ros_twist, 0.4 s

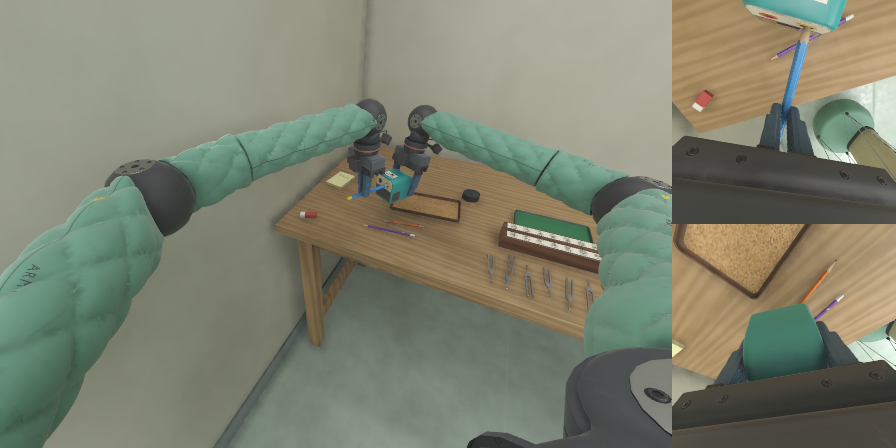R 795 -582 122, -3 22 -98, -99 -13 0, 74. L 759 -419 167, -1 0 -100, -99 -12 1, 9. Camera 143 -46 613, 71 -33 -62, -42 -91 0

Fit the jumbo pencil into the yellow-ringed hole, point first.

right_twist: {linear: {x: 0.000, y: 0.000, z: 0.000}, angular: {x: 0.00, y: 0.00, z: 0.00}}
right_gripper: {position: 0.064}
left_twist: {linear: {x: 0.007, y: -0.056, z: 0.001}, angular: {x: 0.00, y: 0.00, z: 0.00}}
left_gripper: {position: 0.000}
